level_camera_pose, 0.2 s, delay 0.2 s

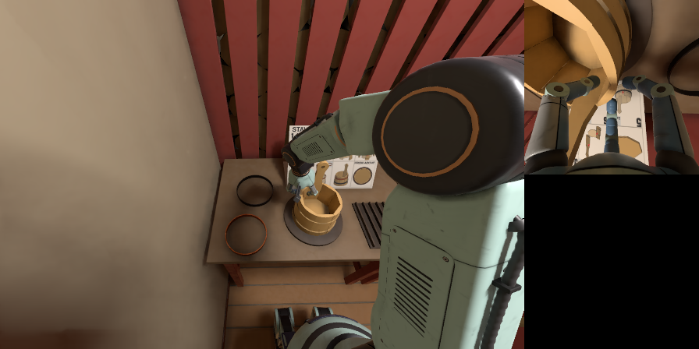R 163 565 413, 24 95 18, -69 4 73, 37, tips 0 -28 147, 22 13 146, -22 14 146. Base. Camera 700, 0 76 65, 100 0 0
R541641353524595518431504573037t500500500i500500500m500500500 B500500500

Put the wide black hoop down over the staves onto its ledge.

R539635353524595518431504573046t500494500i507503500m493503501
